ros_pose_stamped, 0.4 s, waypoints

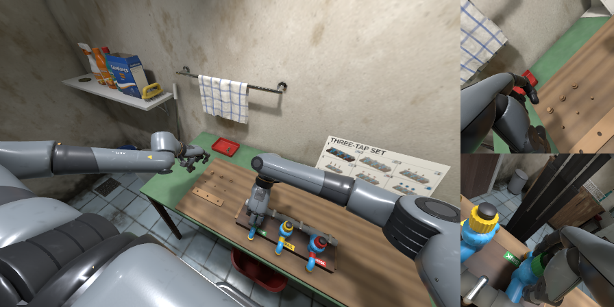R 410 75 107, 0 3 -100, -100 -6 0, 49, tips 16 14 124, 26 79 125, 6 79 125, -13 41 67. L 456 388 182, 1 0 -100, -99 16 -1, 22, tips 17 -19 107, 26 -73 109, 6 -44 74, -13 -40 66. Base. Camera 122 40 704, 63 35 -70, 48 -88 0
right_pose: {position: {x: 0.4098, y: 0.0748, z: 0.1073}, orientation: {x: -0.726, y: 0.687, z: 0.008, w: 0.011}}
right_gripper: {position: 0.0488}
right_thumb: {thumb_x: 0.0164, thumb_y: 0.0139, thumb_z: 0.1236}
right_index: {index_x: 0.0265, index_y: 0.0794, index_z: 0.1251}
right_middle: {middle_x: 0.0056, middle_y: 0.0790, middle_z: 0.1245}
right_ring: {ring_x: -0.0131, ring_y: 0.0406, ring_z: 0.0666}
left_pose: {position: {x: 0.4557, y: 0.3881, z: 0.1816}, orientation: {x: -0.650, y: 0.760, z: -0.002, w: 0.006}}
left_gripper: {position: 0.0224}
left_thumb: {thumb_x: 0.0173, thumb_y: -0.0193, thumb_z: 0.1074}
left_index: {index_x: 0.0263, index_y: -0.0727, index_z: 0.1088}
left_middle: {middle_x: 0.0056, middle_y: -0.0438, middle_z: 0.0744}
left_ring: {ring_x: -0.0131, ring_y: -0.0403, ring_z: 0.0662}
base: {forward: 0.0000, left: 0.0000, turn_left: 0.000}

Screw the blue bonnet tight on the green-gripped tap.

right_pose: {position: {x: 0.4081, y: 0.0752, z: 0.1070}, orientation: {x: -0.882, y: 0.472, z: 0.004, w: 0.007}}
right_gripper: {position: 0.0484}
right_thumb: {thumb_x: 0.0165, thumb_y: 0.0132, thumb_z: 0.1236}
right_index: {index_x: 0.0261, index_y: 0.0789, index_z: 0.1251}
right_middle: {middle_x: 0.0056, middle_y: 0.0787, middle_z: 0.1244}
right_ring: {ring_x: -0.0132, ring_y: 0.0406, ring_z: 0.0667}
left_pose: {position: {x: 0.4555, y: 0.3879, z: 0.1819}, orientation: {x: -0.650, y: 0.760, z: -0.002, w: 0.006}}
left_gripper: {position: 0.0221}
left_thumb: {thumb_x: 0.0174, thumb_y: -0.0192, thumb_z: 0.1074}
left_index: {index_x: 0.0268, index_y: -0.0727, index_z: 0.1088}
left_middle: {middle_x: 0.0056, middle_y: -0.0438, middle_z: 0.0740}
left_ring: {ring_x: -0.0132, ring_y: -0.0402, ring_z: 0.0663}
